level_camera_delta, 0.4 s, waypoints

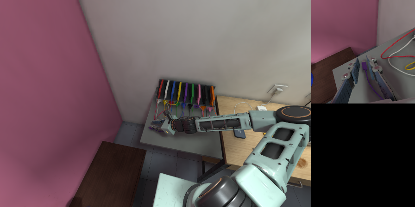R -12 710 430, -64 65 42, 49 -8 87, 23. Base. Camera 786, 0 76 65, 100 0 0

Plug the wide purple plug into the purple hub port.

R496556502495492510500
